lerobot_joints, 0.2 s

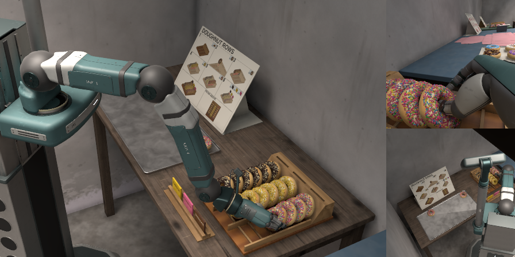R joints 0 80 81 -47 57, 764 38 835, 60 51 -62, 73 -67 16, 13, tips 16 27 124, 15 65 125, 7 44 64. Torso joints 753. Base. Camera 836 -1047 1903, -25 78 -57, 95 31 1
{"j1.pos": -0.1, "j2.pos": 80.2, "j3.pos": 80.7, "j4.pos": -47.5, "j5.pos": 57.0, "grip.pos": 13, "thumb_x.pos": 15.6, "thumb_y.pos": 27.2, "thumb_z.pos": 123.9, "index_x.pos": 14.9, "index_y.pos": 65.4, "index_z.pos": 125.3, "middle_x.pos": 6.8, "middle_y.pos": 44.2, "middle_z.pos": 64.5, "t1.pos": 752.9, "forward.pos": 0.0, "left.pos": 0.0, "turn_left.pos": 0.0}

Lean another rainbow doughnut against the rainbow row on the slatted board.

{"j1.pos": -0.1, "j2.pos": 80.2, "j3.pos": 80.7, "j4.pos": -47.5, "j5.pos": 57.0, "grip.pos": 0, "thumb_x.pos": 15.6, "thumb_y.pos": 31.2, "thumb_z.pos": 123.9, "index_x.pos": 15.9, "index_y.pos": 60.4, "index_z.pos": 124.3, "middle_x.pos": 6.7, "middle_y.pos": 44.3, "middle_z.pos": 64.6, "t1.pos": 752.8, "forward.pos": 0.0, "left.pos": 0.0, "turn_left.pos": 0.0}
